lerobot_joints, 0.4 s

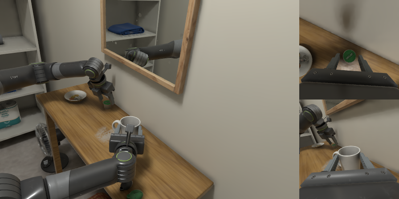R joints 78 -22 15 87 -59 91, 603 333 87, -7 99 -14, 100 7 0, 67. L joints 15 77 103 57 -103 77, 455 587 47, 16 36 -92, 91 -41 0, 59. Torso joints 529. Camera 677 -289 581, -2 87 -50, 99 7 9
{"right_j1.pos": 78.1, "right_j2.pos": -22.0, "right_j3.pos": 15.0, "right_j4.pos": 87.5, "right_j5.pos": -58.6, "right_j6.pos": 91.1, "right_grip.pos": 61, "left_j1.pos": 15.2, "left_j2.pos": 76.6, "left_j3.pos": 103.1, "left_j4.pos": 57.2, "left_j5.pos": -103.1, "left_j6.pos": 76.9, "left_grip.pos": 53, "t1.pos": 528.7}

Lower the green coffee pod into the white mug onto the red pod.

{"right_j1.pos": 78.3, "right_j2.pos": -22.0, "right_j3.pos": 14.8, "right_j4.pos": 87.5, "right_j5.pos": -58.5, "right_j6.pos": 91.0, "right_grip.pos": 61, "left_j1.pos": 14.7, "left_j2.pos": 75.3, "left_j3.pos": 102.3, "left_j4.pos": 55.3, "left_j5.pos": -102.5, "left_j6.pos": 76.3, "left_grip.pos": 48, "t1.pos": 528.6}
